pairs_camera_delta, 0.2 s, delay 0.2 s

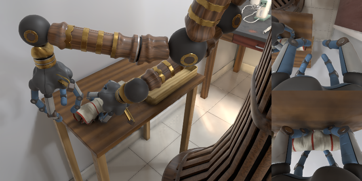R -142 55 984, -51 20 84, -84 -30 -44, 81, tips 0 -50 179, 48 -5 178, -6 50 179, -52 7 178. L -255 64 779, 4 79 61, 6 61 -79, 60, tips 0 40 179, 39 0 179, 0 -40 179, -40 0 179. Base. Camera 679, -4 -79 -61

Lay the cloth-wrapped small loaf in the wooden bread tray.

R: position x=+4 y=+1 z=-4 rotation rx=-2.3 ry=+1.4 rz=-1.6 grip=+40 thumb thumb_x=+0 thumb_y=-22 thumb_z=+0 index index_x=+22 index_y=+5 index_z=+1 middle middle_x=+5 middle_y=+19 middle_z=+0 ring ring_x=-17 ring_y=-7 ring_z=+1 | L: position x=+0 y=+0 z=+0 grip=+1 thumb thumb_x=+0 thumb_y=+0 thumb_z=+0 index index_x=+0 index_y=+0 index_z=+0 middle middle_x=+0 middle_y=+0 middle_z=+0 ring ring_x=+0 ring_y=+0 ring_z=+0 | base forward=+0 left=+0 turn_left=+0.0
